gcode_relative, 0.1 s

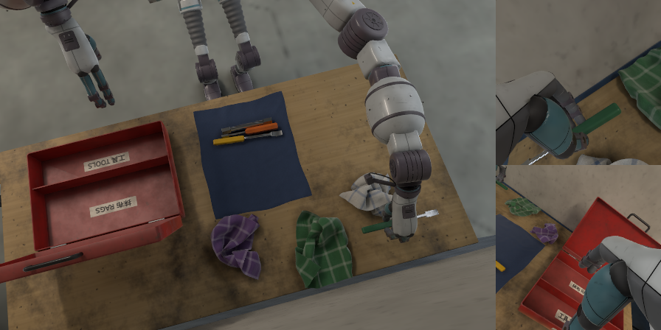R 524 -399 1171, 0 0 -100, 100 0 0, 119, tips 21 -14 152, 30 130 154, 6 130 155. L 1104 260 879, 0 1 -100, -100 9 0, 14, tips 22 -39 153, 29 -73 154, 6 -73 155. Base. Camera 1134 -157 2020, -29 6 -96, 31 95 -4

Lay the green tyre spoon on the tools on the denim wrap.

T2 G91 G1 X-5.3 Y-4.4 Z7.6 A0.0 B0.0 C0.0 S0.0
